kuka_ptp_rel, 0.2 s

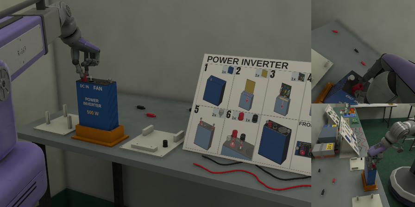R joints -6 95 131 -20 -63 34, 765 30 220, 0 0 -100, 91 -41 0, 0, tips 14 35 122, 17 59 122, 6 35 82, -9 30 76, -17 31 65. Torso joints 628. Base. Camera -546 -453 535, 94 18 -29, 18 -98 -2

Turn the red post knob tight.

SET_thumb({thumb_x -3.1, thumb_y -15.8, thumb_z 4.6})
SET_index({index_x -3.3, index_y 16.0, index_z 3.0})
